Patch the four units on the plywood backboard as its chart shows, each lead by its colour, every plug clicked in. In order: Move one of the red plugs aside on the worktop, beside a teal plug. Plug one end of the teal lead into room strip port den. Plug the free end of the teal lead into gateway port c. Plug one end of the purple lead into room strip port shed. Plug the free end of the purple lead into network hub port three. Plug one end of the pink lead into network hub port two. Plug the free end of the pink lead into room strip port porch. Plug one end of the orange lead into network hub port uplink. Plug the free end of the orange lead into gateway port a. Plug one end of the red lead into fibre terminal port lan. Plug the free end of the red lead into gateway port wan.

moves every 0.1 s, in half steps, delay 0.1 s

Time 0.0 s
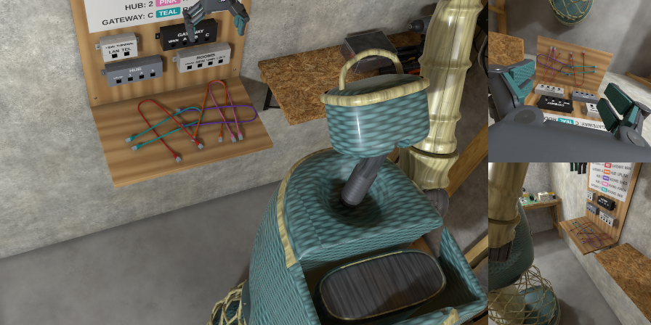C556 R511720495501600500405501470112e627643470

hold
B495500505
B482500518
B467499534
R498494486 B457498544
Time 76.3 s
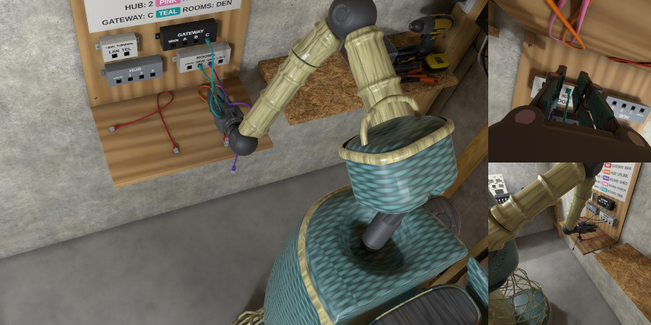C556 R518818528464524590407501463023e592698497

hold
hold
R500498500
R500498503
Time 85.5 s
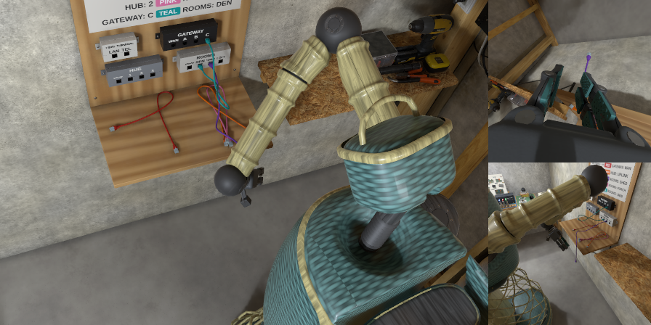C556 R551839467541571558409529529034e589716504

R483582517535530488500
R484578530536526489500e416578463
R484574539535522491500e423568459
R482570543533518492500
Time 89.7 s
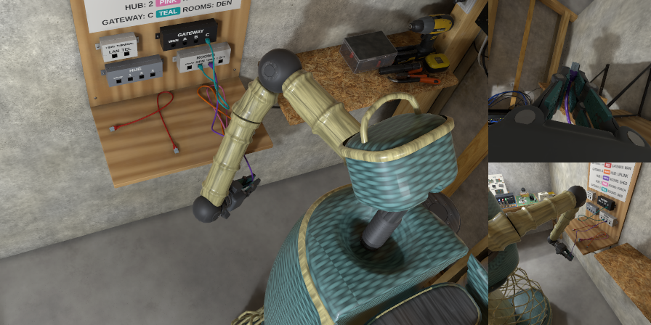C556 R553864476564538567430493571012e555740488

R465416473520512546500
R457414482522512545500
R451412485522512545500
R451414487519510545500
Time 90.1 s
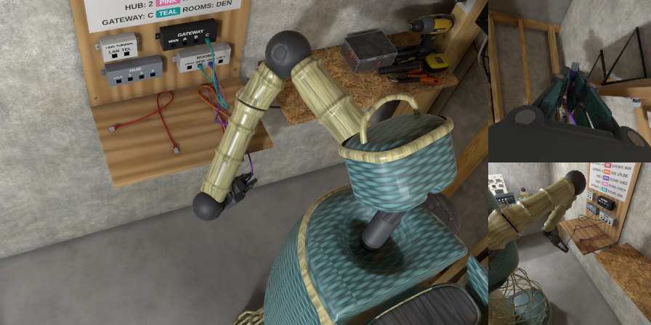C556 R546846468554547569444459572012e558722486

R446418497516510545500
R439424504516512545500e530440495
R431434516515514543500
R423444528513512542500
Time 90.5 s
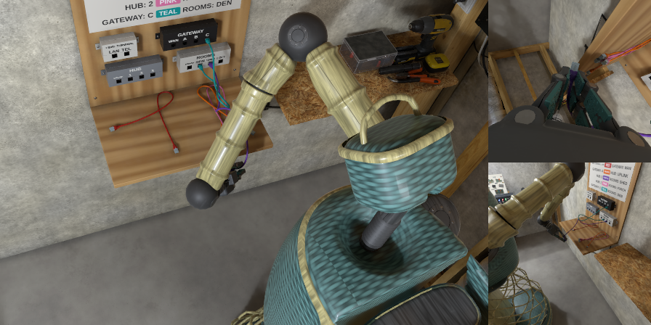C556 R534828467543555572469434569012e564706484

R420450537512510540500
R421454538511510539500
R420456539509510537500
R421458541509512537500
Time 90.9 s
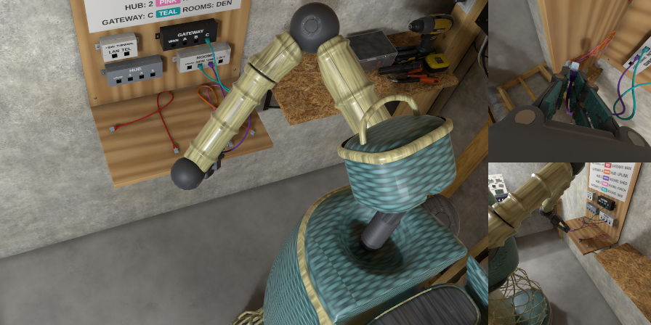C556 R517817475532560574498423563012e568698483

R423456542508512539500
R424454544508510541500
R428448551507510544500
R434442559507512547500
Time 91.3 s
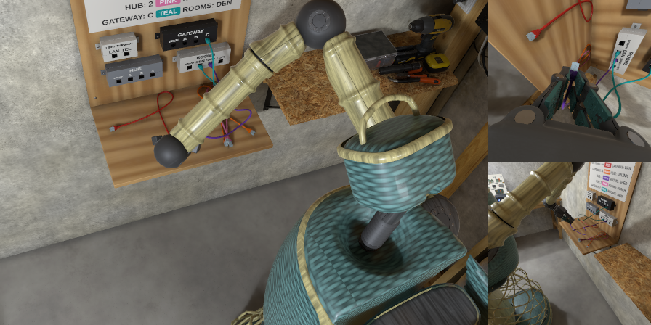C556 R500807484521563575526422557012e572695484

R443436565506512551500
R449432569503512554500e561490532
R455430573501510555500e565496536
R456432574501510555500
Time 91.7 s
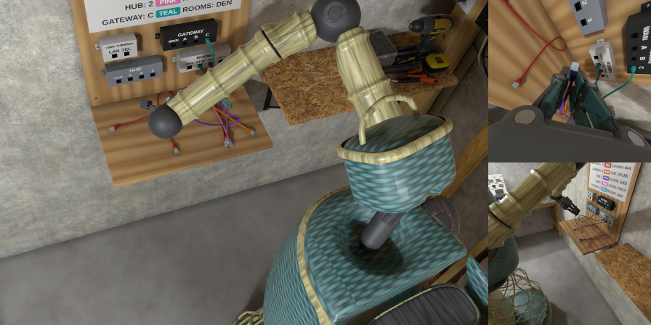C556 R487793498505565576559436550012e581692488

R453432574498512555500
R454438571498512555500
R459472569497510551500
R465512560496508544500
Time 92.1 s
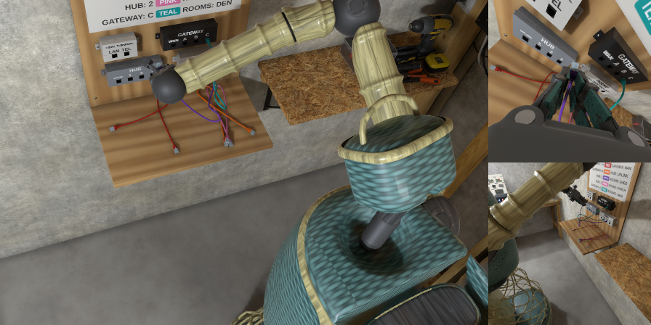C556 R478780512488564576582462544012e593693494

R475548541498504531500
R487570522499502517500
R495580510498502510500
R497580505500502508500
